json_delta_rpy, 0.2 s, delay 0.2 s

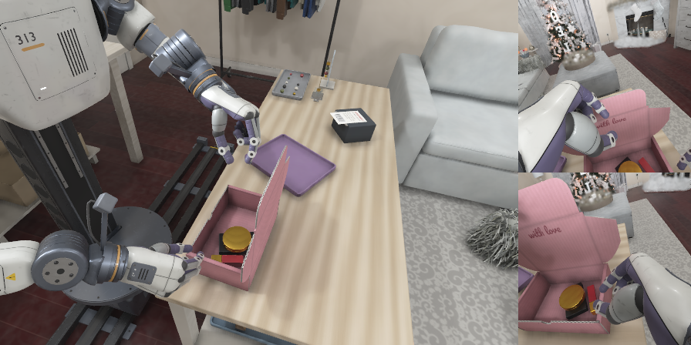R 551 -138 112, 6 78 -62, 100 -8 0, 5, tips 15 32 124, 16 61 125, 6 44 74, -10 40 66, -21 39 59. L 582 -5 279, 32 -36 -87, -94 -22 -26, 12, tips 15 -26 124, 16 -64 125, 6 -44 74, -10 -40 66, -21 -39 59. Base. Camera 786 -385 638, -29 68 -68, 90 44 6

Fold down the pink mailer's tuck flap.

{"right": {"grip": 0.06}, "left": {"position": {"x": 25.6, "y": 4.1, "z": 1.9}, "rotation": {"roll": 1.7, "pitch": -1.1, "yaw": -2.0}, "grip": 0.14, "thumb": {"thumb_x": 0.4, "thumb_y": 3.7, "thumb_z": 1.5}, "index": {"index_x": -0.6, "index_y": -6.7, "index_z": 1.6}, "middle": {"middle_x": 0.0, "middle_y": 0.0, "middle_z": 1.4}, "ring": {"ring_x": 0.0, "ring_y": 0.2, "ring_z": 1.4}, "little": {"little_x": -0.2, "little_y": 0.0, "little_z": 1.8}}}
